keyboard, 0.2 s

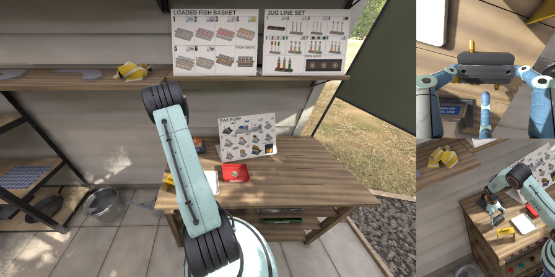R -163 651 605, 0 100 0, -97 0 23, 78, tips 0 -56 147, 47 30 146, -26 15 144. Base. Head -90 38. Camera 718, 0 61 79, 100 0 0

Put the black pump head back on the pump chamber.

> d7 r34 w25 x15
